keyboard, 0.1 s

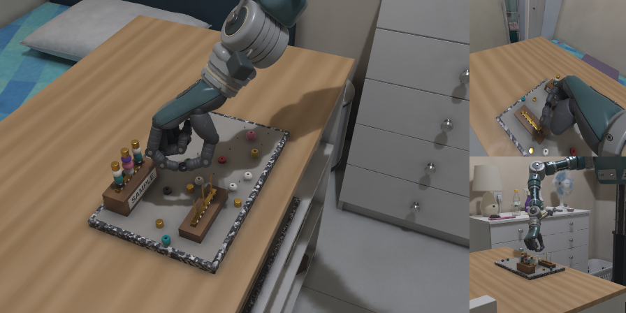R -83 477 485, -1 92 -39, -100 -1 2, 3, tips 18 32 107, 19 57 109, 6 44 69, -10 41 62, -21 40 56. Base. Camera 571, -1 68 73, 100 1 0

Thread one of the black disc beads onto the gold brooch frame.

> d5 f1 s9 q4 x2
